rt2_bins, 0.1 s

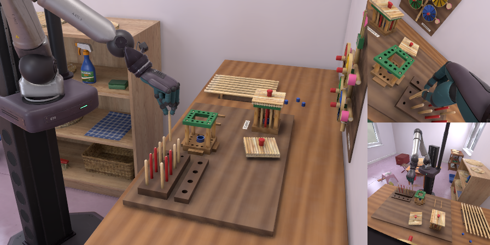R 503 145 190, 8 3 -100, 89 45 9, 0, tips 15 37 125, 16 56 126, 7 44 67, -10 41 59, -21 41 53. Base. Camera 1224 -633 684, -58 68 -45, 76 65 0

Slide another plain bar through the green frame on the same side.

0 132 142 138 128 128 128 255 128 128 128 128 128 128 128 128 128 128 128 128 128 128 128 128 128 128
